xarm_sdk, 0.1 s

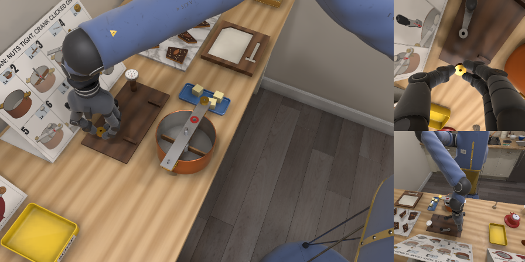R 917 120 91, 2 1 -100, -86 -50 -2, 14, tips 0 -20 176, 15 17 178, -15 17 178. Camera 467 454 901, 22 -49 -84, -86 -50 7
arm.set_servo_cartesian([916.5, 120.0, 90.7, -178.9, 0.0, -59.8])
arm.set_gripper_position(80)
arm.move_thumb(0.0, -19.8, 175.8)
arm.move_index(15.2, 17.0, 178.1)
arm.move_middle(-15.2, 17.1, 177.9)

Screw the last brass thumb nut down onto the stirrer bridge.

arm.set_servo_cartesian([894.0, 117.6, 114.9, -176.1, -1.2, -45.0])
arm.set_gripper_position(0)
arm.move_thumb(0.0, -8.6, 171.2)
arm.move_index(15.2, 7.4, 174.8)
arm.move_middle(-15.2, 7.5, 174.6)
